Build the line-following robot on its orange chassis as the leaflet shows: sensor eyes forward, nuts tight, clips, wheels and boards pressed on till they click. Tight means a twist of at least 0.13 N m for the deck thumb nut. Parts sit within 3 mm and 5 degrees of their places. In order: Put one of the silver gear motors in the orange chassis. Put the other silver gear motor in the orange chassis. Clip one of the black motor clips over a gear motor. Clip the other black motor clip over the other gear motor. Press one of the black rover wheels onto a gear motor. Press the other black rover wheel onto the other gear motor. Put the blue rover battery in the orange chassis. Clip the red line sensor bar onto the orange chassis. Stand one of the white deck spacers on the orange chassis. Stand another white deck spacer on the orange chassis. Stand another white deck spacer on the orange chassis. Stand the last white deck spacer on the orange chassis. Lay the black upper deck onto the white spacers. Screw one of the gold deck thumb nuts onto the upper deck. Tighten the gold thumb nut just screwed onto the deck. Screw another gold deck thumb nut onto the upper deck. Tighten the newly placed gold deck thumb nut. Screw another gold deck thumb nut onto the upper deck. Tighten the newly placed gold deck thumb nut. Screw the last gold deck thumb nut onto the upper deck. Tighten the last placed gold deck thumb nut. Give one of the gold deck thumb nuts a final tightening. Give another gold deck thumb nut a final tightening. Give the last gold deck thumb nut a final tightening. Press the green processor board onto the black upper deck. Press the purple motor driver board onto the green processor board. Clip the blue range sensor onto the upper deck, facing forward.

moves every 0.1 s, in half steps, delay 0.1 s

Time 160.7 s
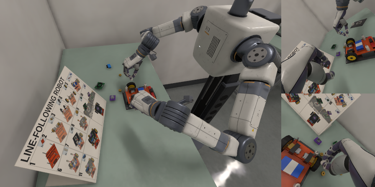C547 R493636408500600502404501472005t515537624i524555625m506557626r490541556l478541552e519614497 L505621343479594527556534424010t515471624i515434626m506457575r490460565l479461559e594628306

R493498372502506501500e487488367
R495506399
R497518433499502502500
R499520467
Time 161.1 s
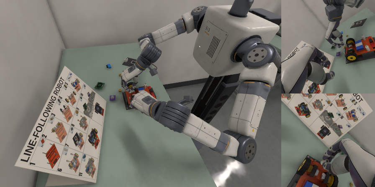C547 R492636383501600503403502475005t516536624i524555625m507557625r490543556l478542551e516613470 L505621343479594527556534424010t515471624i515434626m506457575r490460565l479461559e594628306

R499512488
R498504499
hold
hold
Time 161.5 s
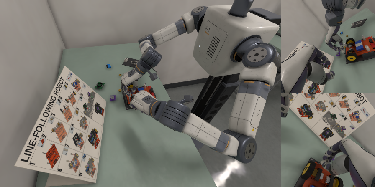C547 R492638381500600503403501475005t516536624i524555625m507557625r490543556l478542551e517613466 L505621343479594527556534424010t515471624i515434626m506457575r490460565l479461559e594628306

R500504500501500503500
R500508500502500505500
R500510500
R500508500
